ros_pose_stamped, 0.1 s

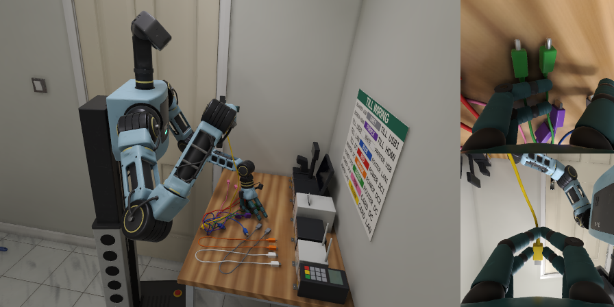R 322 -162 540, 13 96 -26, -99 13 0, 0, tips 19 1 129, 19 9 132, -19 14 131, -19 -12 131. L 488 57 -6, 14 -22 -97, 49 -83 26, 64, tips 18 92 115, 19 12 112, -19 14 110, -19 92 115. Base. Camera 254 -1029 798, 10 91 -41, 99 -8 6
right_pose: {position: {x: 0.3224, y: -0.1619, z: 0.5397}, orientation: {x: -0.523, y: 0.595, z: 0.401, w: 0.460}}
right_gripper: {position: 0.0000}
right_thumb: {thumb_x: 0.0191, thumb_y: 0.0008, thumb_z: 0.1288}
right_index: {index_x: 0.0186, index_y: 0.0092, index_z: 0.1321}
right_middle: {middle_x: -0.0186, middle_y: 0.0140, middle_z: 0.1309}
right_ring: {ring_x: -0.0186, ring_y: -0.0121, ring_z: 0.1309}
left_pose: {position: {x: 0.4884, y: 0.0572, z: -0.0058}, orientation: {x: 0.956, y: 0.262, z: 0.039, w: 0.125}}
left_gripper: {position: 0.0641}
left_thumb: {thumb_x: 0.0184, thumb_y: 0.0920, thumb_z: 0.1153}
left_index: {index_x: 0.0186, index_y: 0.0117, index_z: 0.1118}
left_middle: {middle_x: -0.0186, middle_y: 0.0137, middle_z: 0.1102}
left_ring: {ring_x: -0.0186, ring_y: 0.0920, ring_z: 0.1154}
base: {forward: 0.0000, left: 0.0000, turn_left: 0.000}

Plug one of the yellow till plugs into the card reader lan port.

right_pose: {position: {x: 0.3229, y: -0.1984, z: 0.4809}, orientation: {x: -0.516, y: 0.646, z: 0.354, w: 0.438}}
right_gripper: {position: 0.0001}
right_thumb: {thumb_x: 0.0189, thumb_y: 0.0250, thumb_z: 0.1113}
right_index: {index_x: 0.0186, index_y: -0.0329, index_z: 0.0971}
right_middle: {middle_x: -0.0186, middle_y: -0.0266, middle_z: 0.1010}
right_ring: {ring_x: -0.0186, ring_y: 0.0278, ring_z: 0.1009}
left_pose: {position: {x: 0.4887, y: 0.0584, z: 0.0324}, orientation: {x: 0.958, y: 0.258, z: 0.032, w: 0.124}}
left_gripper: {position: 0.0720}
left_thumb: {thumb_x: 0.0184, thumb_y: 0.0925, thumb_z: 0.1147}
left_index: {index_x: 0.0186, index_y: 0.0047, index_z: 0.1188}
left_middle: {middle_x: -0.0186, middle_y: 0.0136, middle_z: 0.1110}
left_ring: {ring_x: -0.0186, ring_y: 0.0919, ring_z: 0.1155}
base: {forward: 0.0000, left: 0.0001, turn_left: 0.000}
